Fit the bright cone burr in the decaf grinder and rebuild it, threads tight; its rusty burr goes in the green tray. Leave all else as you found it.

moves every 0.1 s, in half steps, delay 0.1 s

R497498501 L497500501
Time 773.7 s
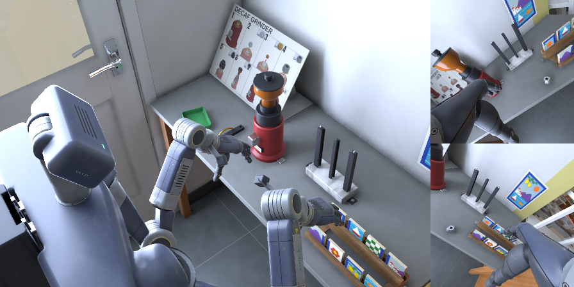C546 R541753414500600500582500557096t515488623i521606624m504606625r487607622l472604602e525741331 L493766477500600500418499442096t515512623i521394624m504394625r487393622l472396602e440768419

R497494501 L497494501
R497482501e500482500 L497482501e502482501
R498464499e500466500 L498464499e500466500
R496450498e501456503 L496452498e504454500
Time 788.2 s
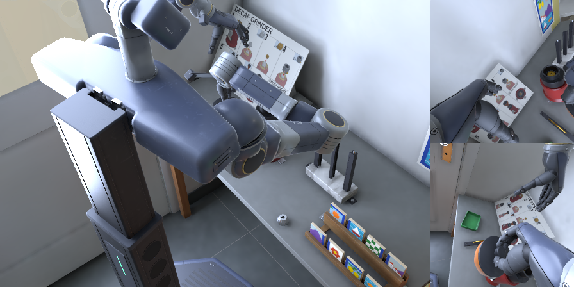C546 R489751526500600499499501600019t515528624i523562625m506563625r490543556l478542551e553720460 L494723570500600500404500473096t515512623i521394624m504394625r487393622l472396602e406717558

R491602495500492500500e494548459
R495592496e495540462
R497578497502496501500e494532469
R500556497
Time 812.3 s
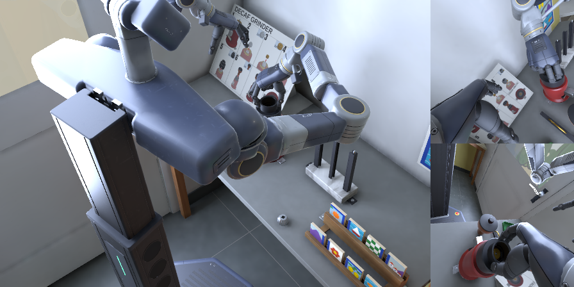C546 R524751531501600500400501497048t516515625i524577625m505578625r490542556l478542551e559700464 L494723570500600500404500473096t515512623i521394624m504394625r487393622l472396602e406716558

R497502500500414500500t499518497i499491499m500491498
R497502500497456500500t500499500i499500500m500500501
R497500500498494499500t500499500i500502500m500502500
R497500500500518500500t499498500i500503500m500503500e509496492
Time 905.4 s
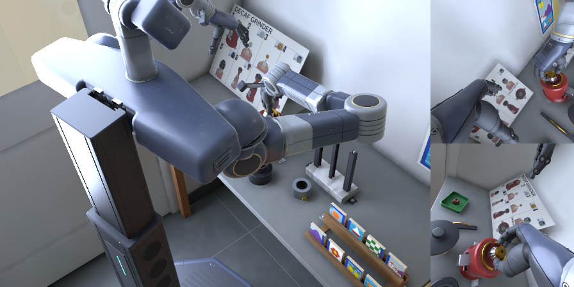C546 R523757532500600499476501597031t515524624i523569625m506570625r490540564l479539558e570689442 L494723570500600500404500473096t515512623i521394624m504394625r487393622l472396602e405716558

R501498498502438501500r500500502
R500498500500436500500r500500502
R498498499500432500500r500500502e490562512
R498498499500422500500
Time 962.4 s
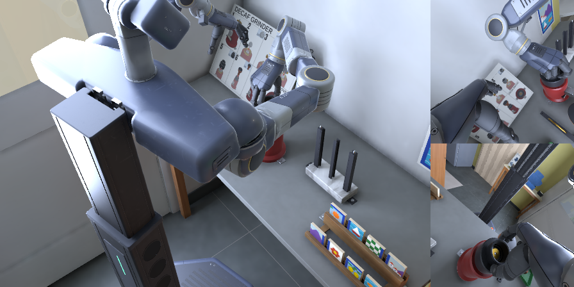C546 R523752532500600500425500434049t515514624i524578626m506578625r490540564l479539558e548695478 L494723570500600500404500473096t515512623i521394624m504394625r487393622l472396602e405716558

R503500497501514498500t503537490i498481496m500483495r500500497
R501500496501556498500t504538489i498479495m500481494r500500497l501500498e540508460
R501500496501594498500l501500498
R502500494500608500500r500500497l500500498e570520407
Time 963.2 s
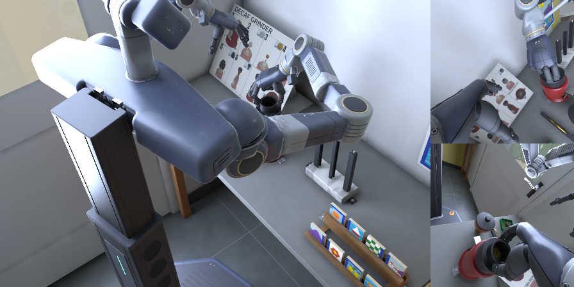C546 R524752532500600499411501546048t513515624i524578625m506577625r490540558l479539553e567700449 L494724570500600500404500473096t515512623i521394624m504394625r487393622l472396602e405717558

R498498496503592500500e527426447
R498498496501580498500e513388477 Le503502500
R498498496500566500500r499501499l500501499e500384497
R498498496500558500500
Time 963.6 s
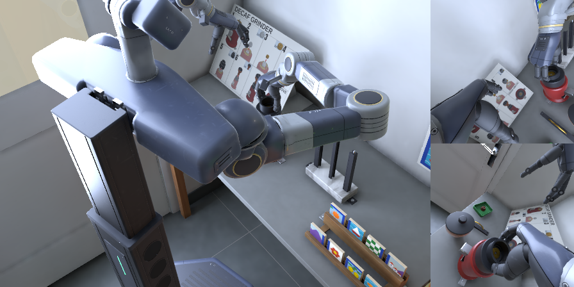C546 R524752532500600499453501588048t514515625i524578625m506577625r490541557l478541552e570680443 L494723570500600500404500473096t515512623i521394624m504394625r487393622l472396602e406717558

R497498495500556500500
R497498495500556500500t506538489r500502499l500501500e485450519
R497498495500556500500
R497498495501556498500
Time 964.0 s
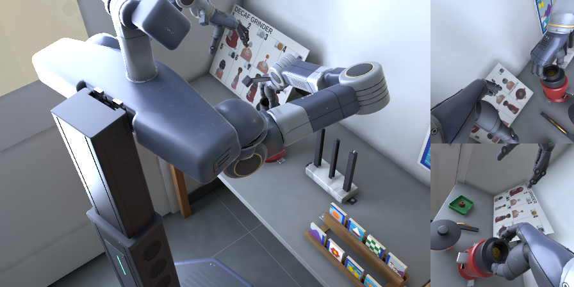C546 R524752532499600499493501600048t515515625i524578625m506577625r490543556l478542551e567669446 L494723570500600500404500473096t515512623i521394624m504394625r487393622l472396602e406717558

R495498496501558498500
R495498496501574498500e485518547
R494498498500594500500e471516571
R494498498500604500500
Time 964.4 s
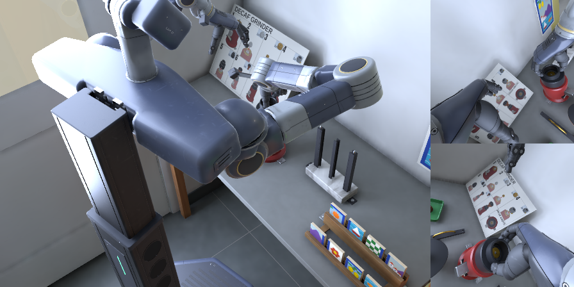C546 R524752532499600499547501588048t515515625i524578625m506577625r490543556l478542551e564671456 L494723570500600500404500473096t515512623i521394624m504394625r487393622l472396602e405717558

R496496499501610498500e447524591
R494498501501612498500e437524591
R496496502500610497500t505534490i498481496m499483495
R497496500500580497500t502516498i499491499m500492499
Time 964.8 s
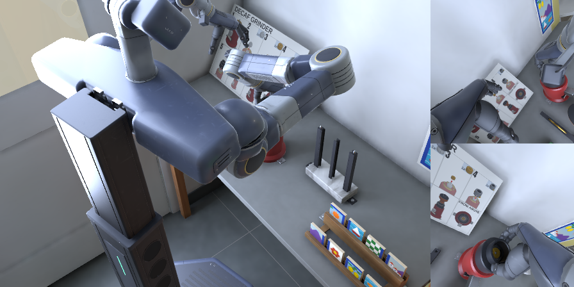C546 R524752531499600500597501526048t515514625i524578625m506577625r490543556l478542551e552677473 L494723570500600500404500473096t515512623i521394624m504394625r487393622l472396602e406717558

R497496500500538497500t501500500i500501500m501500500e477512525
R497498500500502500500t501498500i500502500m501502500
R498498499500478500500t501497500i500503500m500502500
R498498499500448500500t501497500i500503500m500503500e527482470
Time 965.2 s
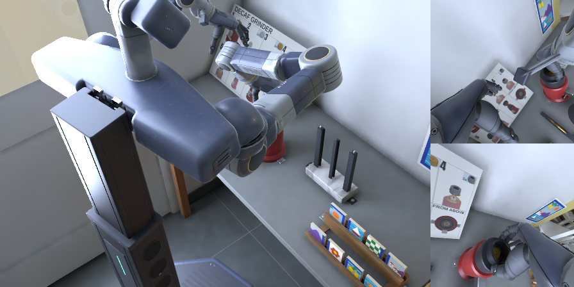C546 R523752532499600500598501522055t515511625i524581625m506581625r490543556l478542551e551678475 L494723570500600500404500473096t515512623i521394624m504394625r487393622l472396602e405717558

R500500500500414500500t500495500i500505500m500504500r500499502l500499501e543470447
R501500498500396500500t500498500i500503500m500505500r500498506l501498505
R501498496502392501500t500501500i500499500m500502500r500499504l500499503e558480413
R501498496502396501500i500498500m500499500r500497504l501499505e548480415
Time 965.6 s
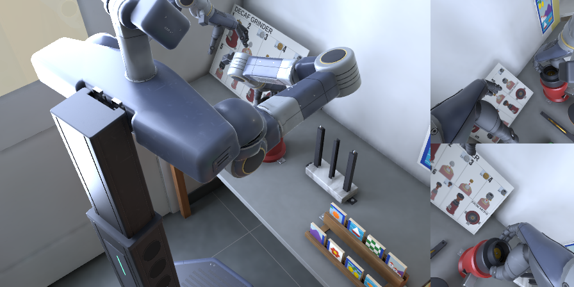C546 R523752532499600499564501577061t515509625i524584625m506585625r490541560l478540555e561673461 L494723570500600500404500473096t515512623i521394624m504394625r487393622l472396602e405717558

R500498497503402500500r500498504l501499504
R498498496502412501500e521476442
R500498497502430501500l500500502e505464465
R500498500502444501500r500500502l500500501
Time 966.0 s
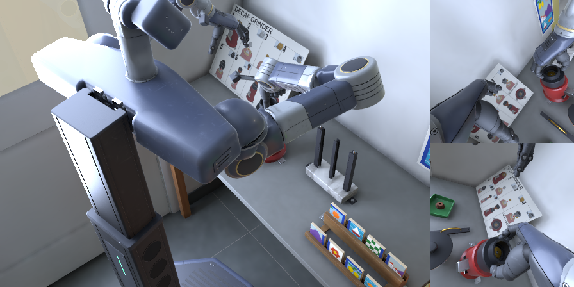C546 R523752531500600499504501600058t515510625i524583625m506583625r490539564l479539559e566667449 L494723570500600500404500473096t515512623i521394624m504394625r487393622l472396602e405717558

R500498500500448500500
R503498500500450500500r500501501
R501498498502448501500r500501501e522558476
R500498497502446501500e527598473
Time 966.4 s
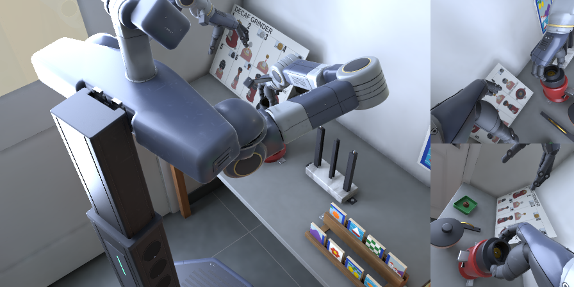C546 R523752532500600499462501592058t515510625i524583625m506583625r490540566l479539559e568670445 L494724570500600500404500473096t515512623i521394624m504394625r487393622l472396602e405717558

R500500497500446500500e519612482
R500500497500444500500e505614497
R500500497501428498500
R500500497501412498500
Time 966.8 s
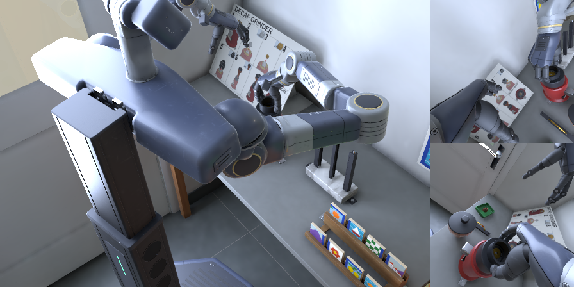C546 R524752532500600499423500564058t515510625i524583625m506583625r490540566l479539559e570693443 L494723570500600500404500473096t515512623i521394624m504394625r487393622l472396602e405717558

R498500499500402500500
R497500500500394500500e458514590
R498500499500392500500
R498498499500392497500t500502500i500497500m500497500
